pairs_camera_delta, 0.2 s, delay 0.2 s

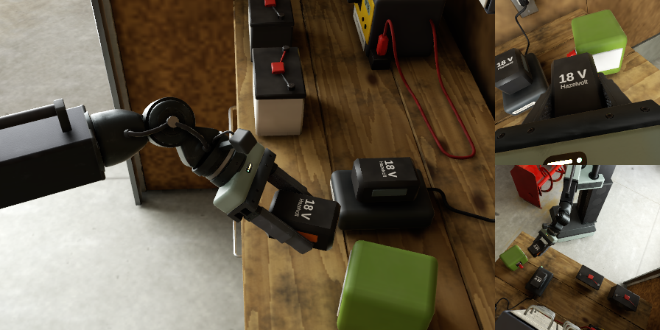R 90 89 867, 78 57 26, -28 69 -67, 66. Camera 784, 0 -70 -72

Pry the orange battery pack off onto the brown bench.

position x=+0 y=+33 z=+34 rotation rx=+0.1 ry=+0.2 rz=-0.2 grip=-8
